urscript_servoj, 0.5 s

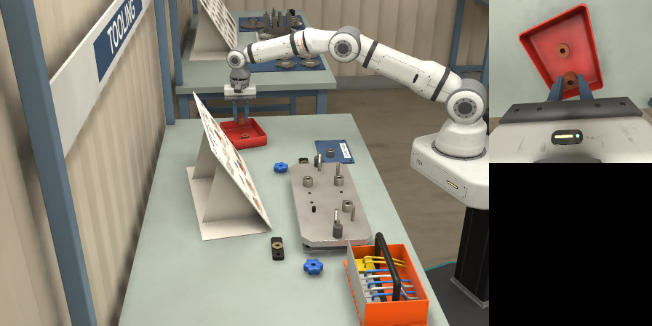R joints 44 63 44 0 72 67, 596 -510 74, 0 0 -100, 93 -36 0, 27. Torso joints 506. Camera 1286 1265 905, -32 -82 -47, -92 38 -3
servoj([0.7615, 1.1042, 0.7699, 0.0017, 1.2646, 1.1748])
rq_move(192)
set_torso([0.506])

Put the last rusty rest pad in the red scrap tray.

servoj([0.7608, 1.1342, 0.7867, 0.0019, 1.2173, 1.1754])
rq_move(255)
